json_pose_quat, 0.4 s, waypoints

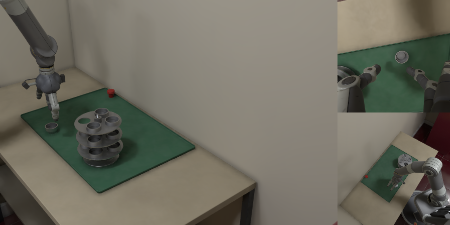R 413 221 123, -1 2 -100, -29 96 2, 68, tips 0 -47 176, 30 125 157, 0 44 178, -30 123 158. Base. Camera 653 -1401 999, 13 86 -49, 99 -15 0
{"arm": {"position": [0.413, 0.221, 0.123], "rotation": [0.002, 0.149, -0.989, -0.009], "gripper": 0.068, "thumb": [0.000, -0.047, 0.176], "index": [0.030, 0.125, 0.157], "middle": [0.000, 0.044, 0.178], "ring": [-0.030, 0.123, 0.158]}, "base": [0.000, 0.000, 0.000]}

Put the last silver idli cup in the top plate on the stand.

{"arm": {"position": [0.393, 0.250, 0.065], "rotation": [0.001, 0.131, -0.991, -0.009], "middle": [0.000, 0.045, 0.178], "ring": [-0.030, 0.125, 0.157]}}
